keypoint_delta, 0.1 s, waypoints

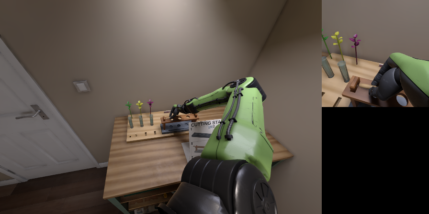R 71 594 595, -47 88 -9, -12 4 99, 0, tips 15 35 124, 16 55 126, 6 45 63, -10 43 56. Base. Head -49 40. Camera 749, 0 64 76, 100 0 0

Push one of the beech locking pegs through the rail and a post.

R503501501499498499499499499t502510497i502489496m500500500r500499500 B500500500 E501500
